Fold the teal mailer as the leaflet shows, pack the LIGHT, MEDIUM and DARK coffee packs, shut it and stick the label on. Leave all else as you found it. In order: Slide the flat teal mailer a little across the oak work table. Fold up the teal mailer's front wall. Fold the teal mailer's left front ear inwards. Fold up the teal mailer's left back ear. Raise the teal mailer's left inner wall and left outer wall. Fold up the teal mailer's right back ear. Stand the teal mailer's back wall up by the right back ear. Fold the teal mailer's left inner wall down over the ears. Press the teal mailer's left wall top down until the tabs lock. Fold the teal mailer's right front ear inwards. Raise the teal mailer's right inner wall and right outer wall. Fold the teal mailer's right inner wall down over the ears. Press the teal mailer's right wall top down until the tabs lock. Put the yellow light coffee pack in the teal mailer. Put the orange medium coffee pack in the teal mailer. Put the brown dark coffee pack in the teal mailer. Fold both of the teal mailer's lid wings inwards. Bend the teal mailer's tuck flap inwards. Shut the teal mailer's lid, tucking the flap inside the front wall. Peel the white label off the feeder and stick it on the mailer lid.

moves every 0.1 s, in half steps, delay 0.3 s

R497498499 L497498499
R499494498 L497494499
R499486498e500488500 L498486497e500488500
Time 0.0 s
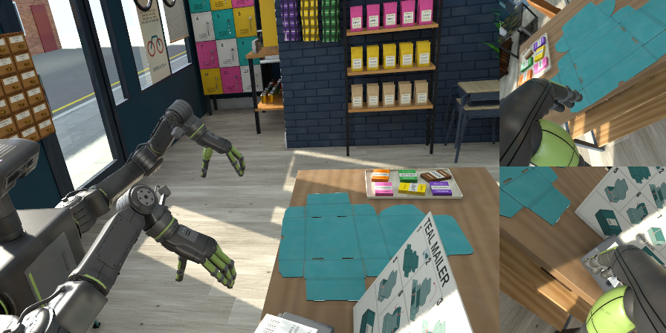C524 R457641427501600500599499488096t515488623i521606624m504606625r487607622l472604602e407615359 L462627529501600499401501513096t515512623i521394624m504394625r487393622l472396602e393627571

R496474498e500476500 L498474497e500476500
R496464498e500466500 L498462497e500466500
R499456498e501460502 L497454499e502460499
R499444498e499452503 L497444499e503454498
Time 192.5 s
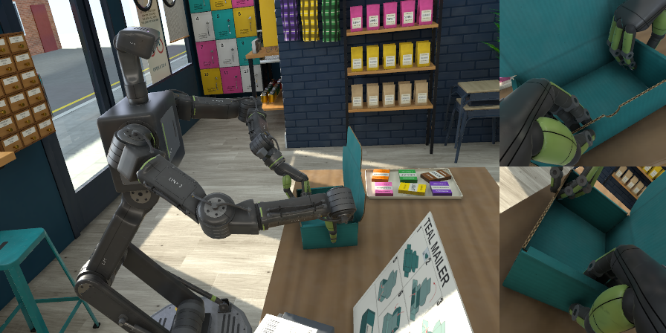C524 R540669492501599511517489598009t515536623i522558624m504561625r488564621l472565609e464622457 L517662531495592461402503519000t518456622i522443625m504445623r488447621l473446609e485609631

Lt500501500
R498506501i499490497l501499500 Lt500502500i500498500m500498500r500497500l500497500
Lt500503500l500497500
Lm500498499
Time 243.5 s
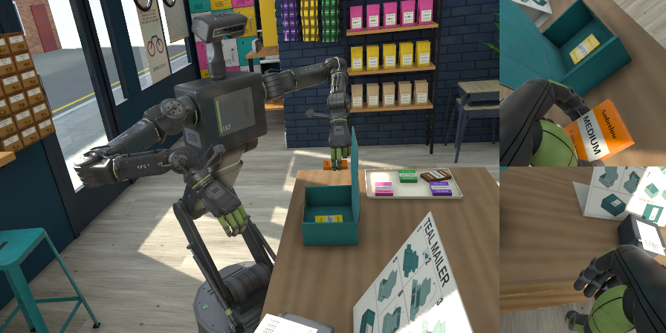C524 R473643480515598514569500428026t515527625i521567626m504567626r488567621l473570609e375605511 L558653581500600500519500598054t514491624i524423625m507423625r490457556l478458551e579589677

L468490452500506500500
L471490435498488501500e520474415
L473490420498474501500e518474404
L477490411500468500500
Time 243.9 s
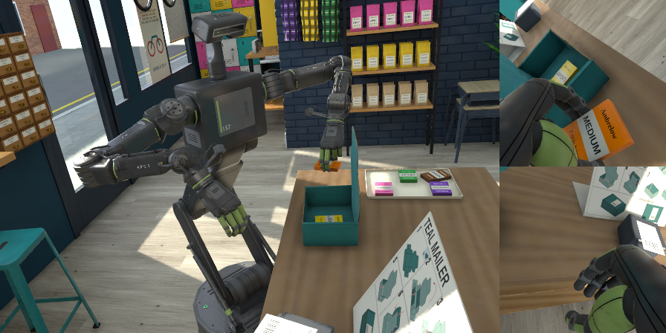C524 R473643480515598514569500428026t515527625i521567626m504567626r488567621l473570609e375605511 L550651576500600500543500590054t514491624i524423625m507423625r490457556l478458551e583587668

L480490404500468500500
L482490400497476499500
L485494401497486499500
L490502405497492499500
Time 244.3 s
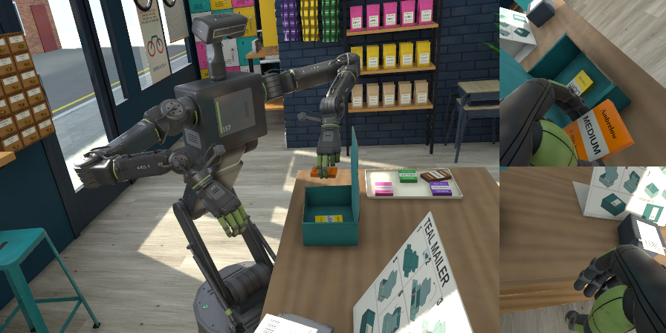C524 R472644480515598514569500428026t515527625i521567626m504567626r488567621l473570609e375605511 L545650560500600501529499596054t514491624i524423625m507423625r490457556l478458551e587582647

L491512414500494500500e482500415
L494524426500496500500
L497536438
L499550453497498499500
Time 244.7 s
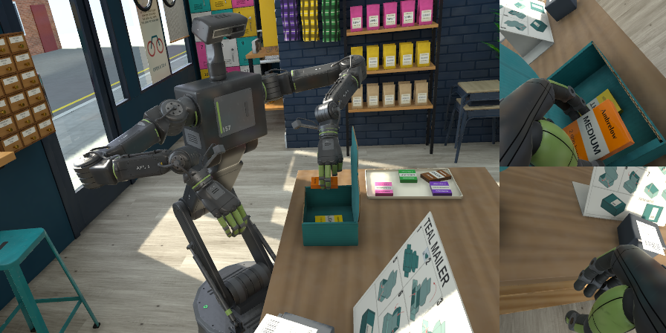C524 R472643479515598514569500428026t515527625i521567626m504567626r488567621l473570609e375605511 L542649538500600500517500599054t514491624i524423625m507423625r490457556l478458551e586581624

L500562467
L500560481
L501544494
L501528502e496512490
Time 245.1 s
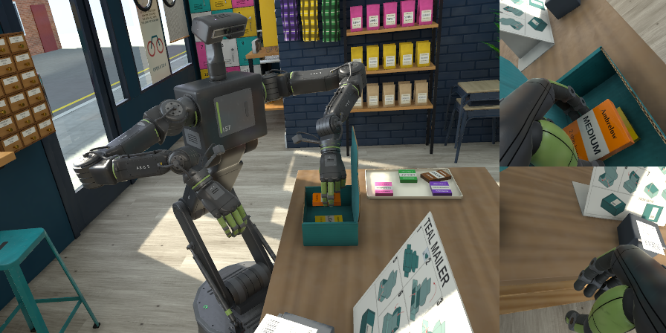C524 R472643479515598514569500428026t515527625i521567626m504567626r488567621l473570609e375605511 L541657523500600501514499599054t514491624i524423625m507423625r490457556l478458551e582585610

L500524504e498508497
L499516503e498512497
L500508504
hold
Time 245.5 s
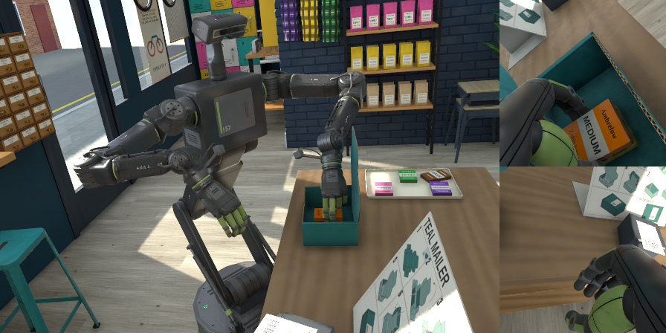C524 R472643480515598514569500428026t515527625i521567626m504567626r488567621l473570609e374605511 L541668521500600500514500599054t514491624i524423625m507423625r490457556l478458551e580591606

hold
hold
hold
hold
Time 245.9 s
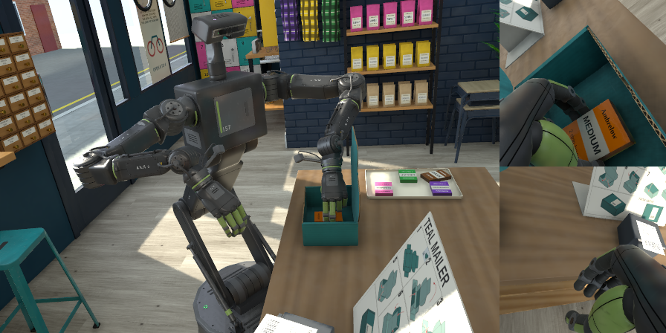C524 R472643480515598514569500428026t515527625i521567626m504567626r488567621l473570609e374605511 L541670521500600500514500599054t514491624i524423625m507423625r490457556l478458551e580593606

L502498503
hold
L502498503
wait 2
Lt501493500i500503500m499504499
Lt500498500i500501500m500501500
Lt500501500i500499500m500499500
Lt500503500i500497500m500497500
Lt500505500i500495500m500495500
Lt500509500i500487500m500487500r500502504l500502504
Lt500504500i500490500m500490500r500501504l500501503
Lt501500500r500502507l501502506
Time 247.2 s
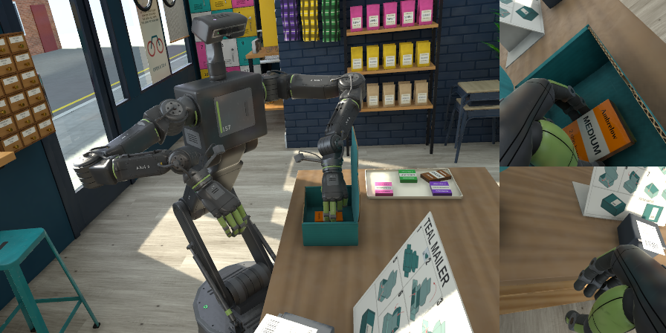C524 R472643480515598514569500428026t515527625i521567626m504567626r488567621l473570609e375605511 L541670521500600500514500599057t514493624i524422625m507421625r490457556l478458551e580593606

Lr500500504l500501503
Lr500500504l500500502
Lr500500502l500500502
Lr500500502
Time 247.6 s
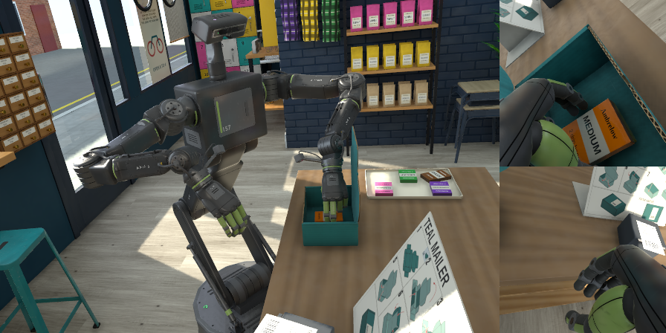C524 R472643480515598514569500428026t515527625i521567626m504567626r488567621l473570609e375605511 L541670521500600500514500599074t514499624i524410626m506410625r490459560l478460554e580593606

hold
L500492504r500501501l500500502
L501460509r500501501
L501426516
L501418528r500500501l501500501
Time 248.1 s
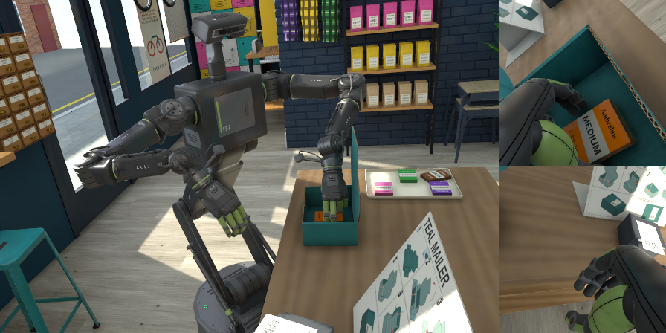C524 R472643480515598514569500428026t515527625i521567626m504567626r488567621l473570609e374605511 L541670521500600500514500599072t515497624i524410626m506410625r490459565l478461558e580593606

L502430544
L505448561500502500500e515462554
L506462574500504500500
L508480587503506501500
